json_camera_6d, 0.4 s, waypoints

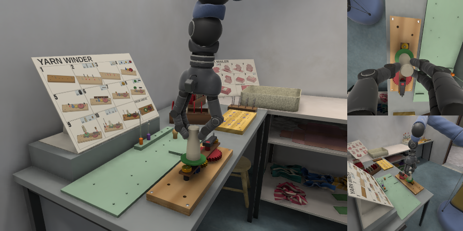R 59 45 631, -6 94 33, -87 -21 44, 19, tips 0 -21 175, 15 21 177, -15 20 177. Base. Camera 373, 0 -96 -29
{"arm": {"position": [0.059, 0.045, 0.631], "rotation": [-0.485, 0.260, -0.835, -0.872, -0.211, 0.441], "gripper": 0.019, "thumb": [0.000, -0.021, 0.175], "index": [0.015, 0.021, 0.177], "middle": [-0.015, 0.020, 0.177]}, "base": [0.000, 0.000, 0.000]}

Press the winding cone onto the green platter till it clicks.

{"arm": {"position": [0.059, 0.046, 0.630], "rotation": [-0.485, 0.261, -0.835, -0.873, -0.210, 0.441], "gripper": 0.026, "thumb": [0.000, -0.025, 0.175], "index": [0.015, 0.025, 0.177], "middle": [-0.015, 0.025, 0.177]}, "base": [0.000, 0.000, 0.000]}
